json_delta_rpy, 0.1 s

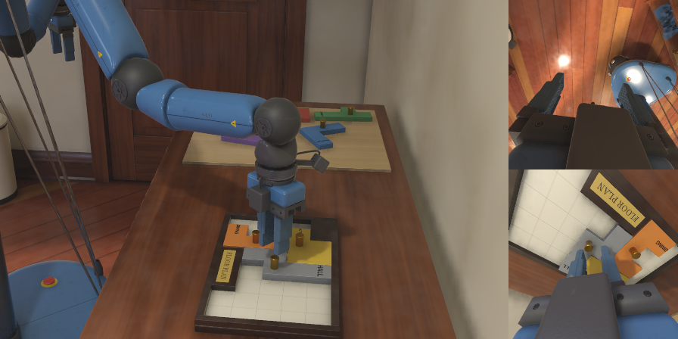R 229 -730 815, 0 -1 -100, -9 100 -1, 28. L 324 486 844, 0 0 -100, 0 -100 0, 94. Base. Camera -372 -1491 1424, 53 73 -44, 81 -58 2

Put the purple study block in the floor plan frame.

{"right": {"position": {"x": 10.5, "y": 17.0, "z": 0.4}, "rotation": {"roll": 0.2, "pitch": -0.2, "yaw": 3.7}}}
